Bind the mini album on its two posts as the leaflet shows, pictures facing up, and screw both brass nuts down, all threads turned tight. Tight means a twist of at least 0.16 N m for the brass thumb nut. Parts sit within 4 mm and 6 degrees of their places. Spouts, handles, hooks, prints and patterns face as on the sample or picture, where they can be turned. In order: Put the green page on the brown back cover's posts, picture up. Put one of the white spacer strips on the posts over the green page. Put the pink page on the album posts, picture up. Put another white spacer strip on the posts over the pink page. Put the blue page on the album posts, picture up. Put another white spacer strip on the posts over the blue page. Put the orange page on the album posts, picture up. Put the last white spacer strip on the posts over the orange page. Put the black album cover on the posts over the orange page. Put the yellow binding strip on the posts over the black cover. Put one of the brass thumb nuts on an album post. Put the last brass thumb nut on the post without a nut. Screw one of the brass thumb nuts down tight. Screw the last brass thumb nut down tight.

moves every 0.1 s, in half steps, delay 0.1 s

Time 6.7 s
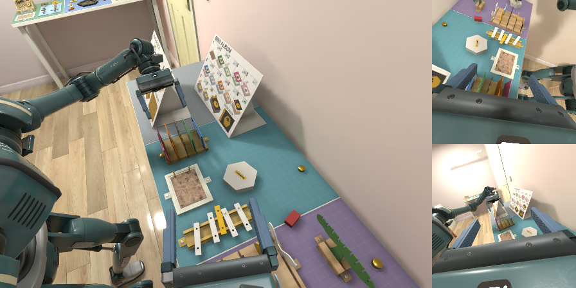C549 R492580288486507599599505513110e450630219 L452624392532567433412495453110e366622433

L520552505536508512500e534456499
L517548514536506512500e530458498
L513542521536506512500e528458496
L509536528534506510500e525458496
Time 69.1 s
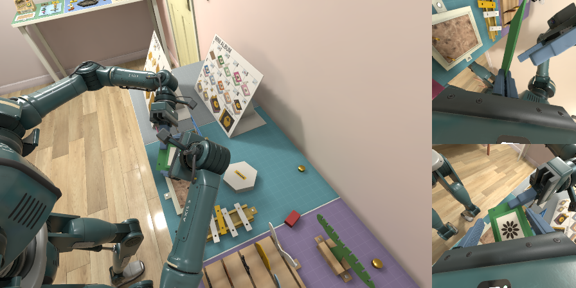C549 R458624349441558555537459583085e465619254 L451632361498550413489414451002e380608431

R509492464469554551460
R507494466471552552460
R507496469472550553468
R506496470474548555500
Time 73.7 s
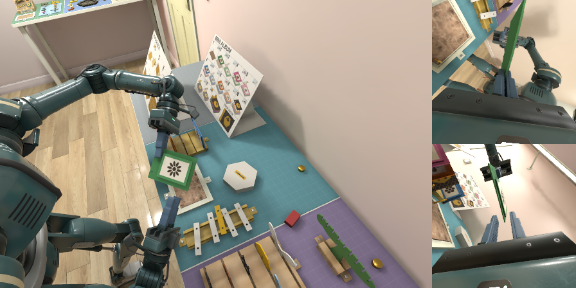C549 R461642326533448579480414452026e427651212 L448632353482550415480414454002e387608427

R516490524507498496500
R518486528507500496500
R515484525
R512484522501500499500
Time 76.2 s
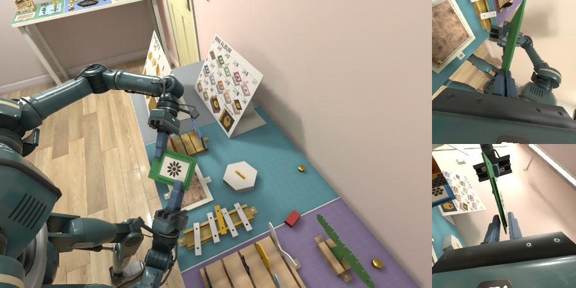C549 R466636336532444576479417448016e430656222 L448632353482550415480414454002e387608427

R500498500500500500495
R500500500500500500496
R500500500500500500497
R500500500500500500497
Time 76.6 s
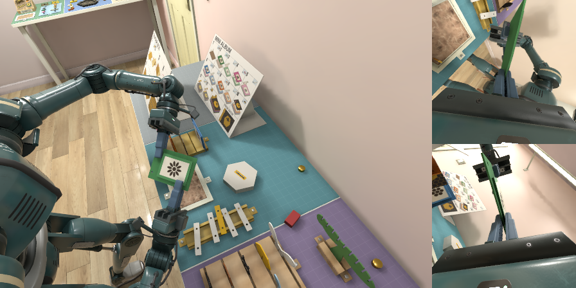C549 R466636336532444576479417448006e430656222 L448632353482550415480414454002e387608427

hold
hold
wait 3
L501500499500500500524
hold
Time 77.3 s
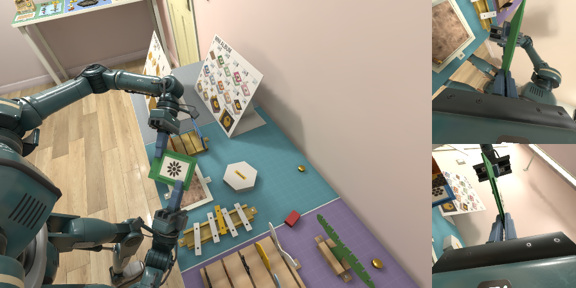C549 R466636336532444576479417448005e430656222 L448632353482550415480414454004e387608427

L500500500
hold
hold
hold
L502496507
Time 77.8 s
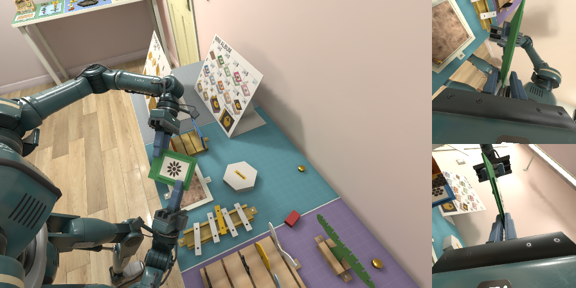C549 R466636336532444576479417448005e430656222 L448632353482550415480414454026e387608427

L504486523
L507478537
L509474544
Re511492500 L507480534
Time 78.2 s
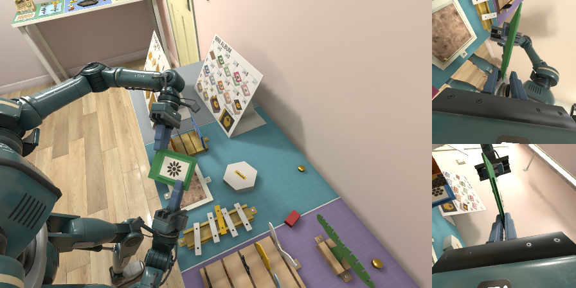C549 R466636336532444576479417448005e430656222 L449628358482550415480414454026e387607427

Re523482499 L503492517
Re531474499
Re533472500 L500500500
R500502500499502499500e527476501 L500500503
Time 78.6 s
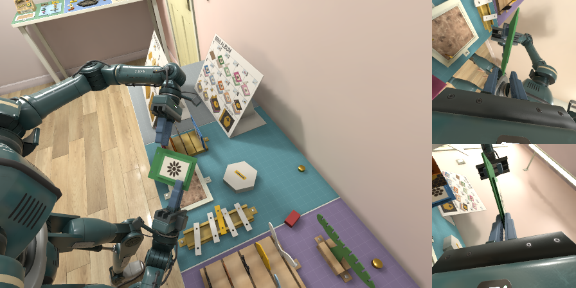C549 R466636336532444576479417448005e434653222 L450627362482550415480414454026e386606427

R499508501496506502500e508490500 L503494511
R499512504492512506500 L503488520
R497516506486520509500 L503490514500500497500
R497520506485526510500 L500498506501502493500
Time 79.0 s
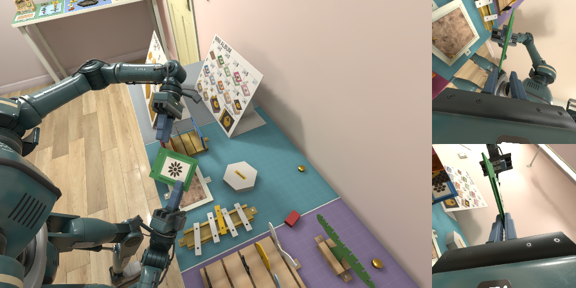C549 R466638336538448576478415453005e437650222 L450625364483550415480414454026e386605427

R496522504483528512500 L500502500502506489500
R496522504481528512500 L499504499501508484500
R496522504481528512500 L498508496502508480500
R496522504482528511500e463534522 L498512496502510477500
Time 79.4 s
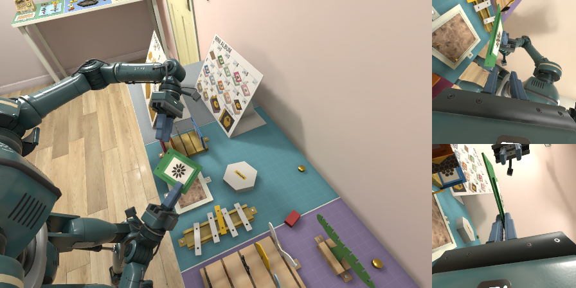C549 R465643337558462572478407470005e427658223 L450626364484552416470416454026e386605428

R496524504482528511500e467532527 L497516494503512473500
R496524504481530512500e467532532 L495522490503514470500
R494522503481530512500 L493528488503514470500
R494524503481528512500 L491532486503514470500
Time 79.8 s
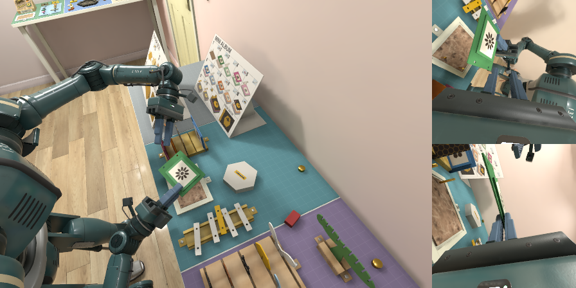C549 R464648338575478562482403487005e419665228 L449630363487557419449426456026e385607428

R496524502481528512500 L488538483503514470500
R496524502482528511500 L488544481503512470500
R494522500483524509500 L488548478502512472500
R494522500486522509500 L487548479502512474500
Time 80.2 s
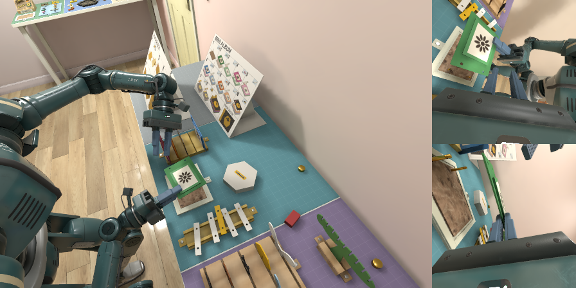C549 R463653338588492548489401504005e412671238 L447638359492561421430440461026e381611430

R496526502489516509500 L485546478504510479500
R497528500493512504500 L487542479502508483500
R500532500 L491534483501506487500
R500528500 L494524489500502492500
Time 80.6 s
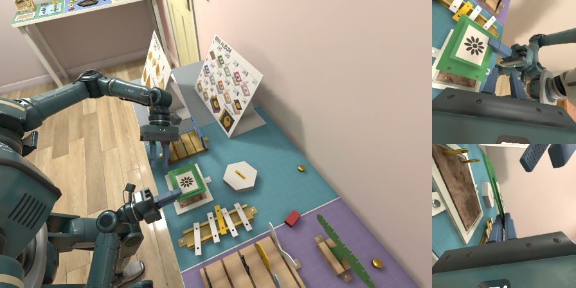C549 R462659338593500538495401512005e407674244 L444648354496563422419452465026e379616430

R500518500 L497512494
L499504499501500499500
R500500500499500501500
hold
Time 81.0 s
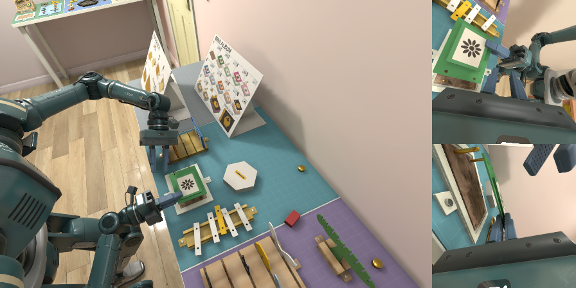C549 R462662338593500538495401512005e406674244 L443650353497563423418455466026e378617430

hold
hold
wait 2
R496502513500498500500
R492504523
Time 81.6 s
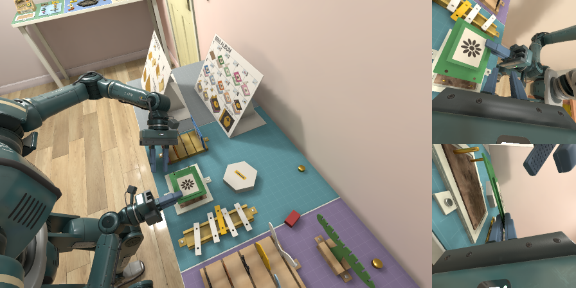C549 R462662338593500538496401512005e406674244 L443650353497563423418455466026e378617430

R491508522500498500500
R493512513
R497514506500498500500
R500516503
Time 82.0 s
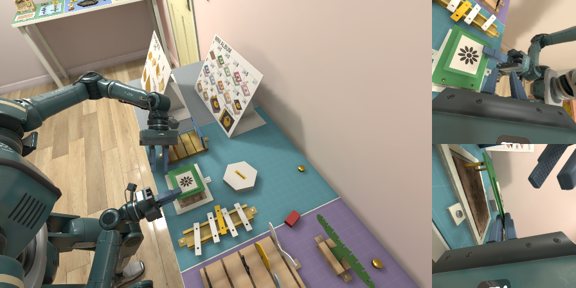C549 R461664342592500539495401512005e406675247 L443650353497563423418455466026e378617430

R500518500
R500516500
R500508500
R500504500
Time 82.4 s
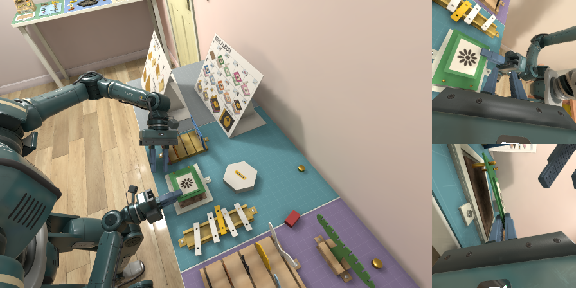C549 R461667342592500540495401512005e405675247 L443650353497563423418455466026e378617430

hold
hold
R500506500e507498498
R500514500
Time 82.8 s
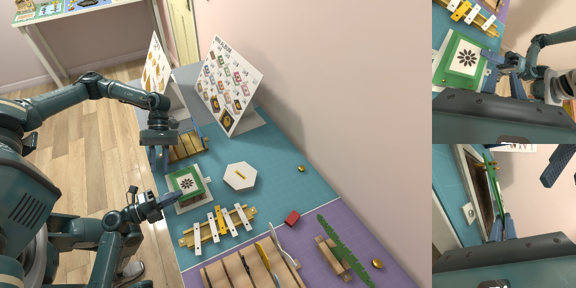C549 R461668342592500540495401512005e405675247 L443650353497563423418455466026e378617430

R500518500
R500516500
R500510500
R500504500500500500510 L499498504
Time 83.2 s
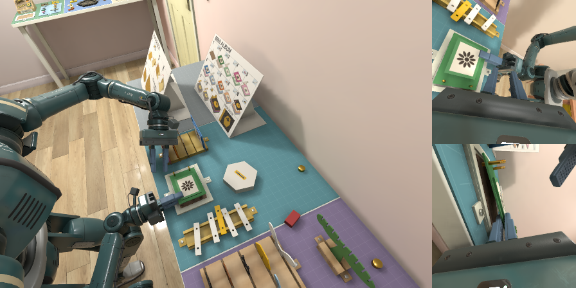C549 R461671342592500540495401512005e406675246 L443650353497563423418455466026e378617430

R500500500500500500507 L496494519507502498500e496480507
L493490531513502495500
Re518496498 L494494524511502497500
Re535492497
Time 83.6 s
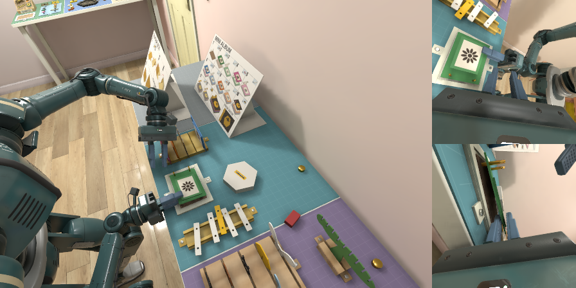C549 R460671342592500540495401512012e406675246 L442648358498568426417458464026e376614432

Re540490499 L500500503
R493504496 L495494523508502497500
R481506491 L489486550520504494500
R473508488 L484482564528504491500
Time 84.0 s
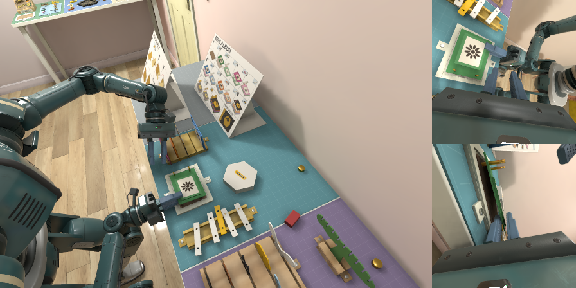C549 R460671342592500539495401512012e412673246 L441648361498572430415461463026e375612432

R468512487e490500488 L483484571531506490500
R467506486 L483488574531506490500
R468494487 L483490574531506490500
R474470490 L481496573531506490500
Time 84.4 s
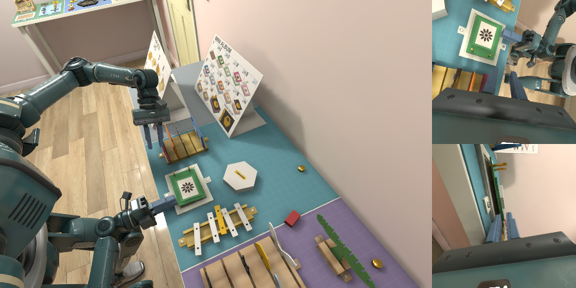C549 R453672339592500540495401512012e410673243 L438644377501585448412476459026e369606436

R484444493500500500540e510498498 L483500574531506490500
R491424497496486493540e539486482 L484506576531506490500
R492418500490466485540e559470454 L484510576531504490500
R490432502485448478540e577448424 L485512568529504492500
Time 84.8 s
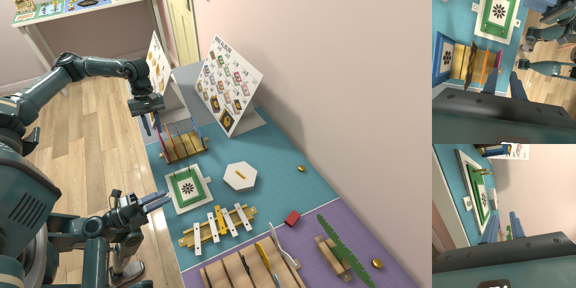C549 R450659338589499546491401514030e412672241 L434645393506595468409492460026e362602438

R492454503479436472540 L488512560527504492500
R493468502478432468540 L489510547520504494500
R492472500479432467540 L491508536514502497500
R490472499479432464540 L495504520508502497500
